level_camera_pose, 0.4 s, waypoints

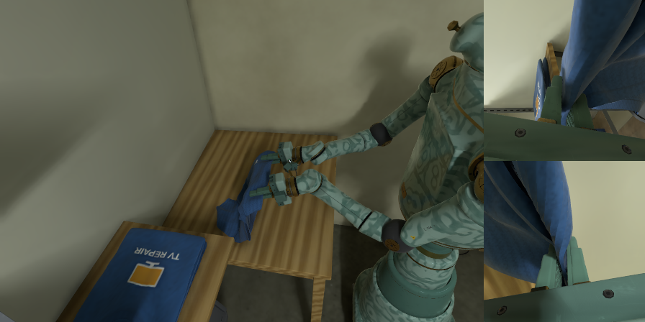R -3 772 907, -93 25 25, -24 -97 7, 8. L -52 769 718, -97 23 4, 23 97 -5, 8. Base. Camera 1042, -8 64 76, 99 12 0
R499693477407525525476403507008 L487692430403523504523597495008 B500500500

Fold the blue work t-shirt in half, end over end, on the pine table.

R509703474408529525472404507007 L496702427404528504528596494006
